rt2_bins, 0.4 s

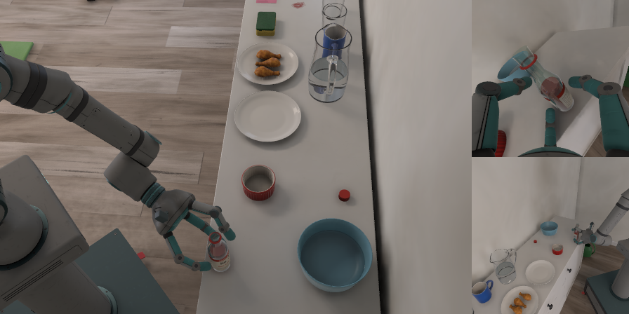R 386 -327 868, 26 -89 -38, -57 17 -80, 82, tips 0 -51 179, 44 25 179, -44 25 179. Camera 190 -746 1868, 32 48 -81, 78 -62 -7

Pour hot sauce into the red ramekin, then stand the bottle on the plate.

0 128 128 128 128 128 128 161 128 131 128 124 126 128 131 126 128
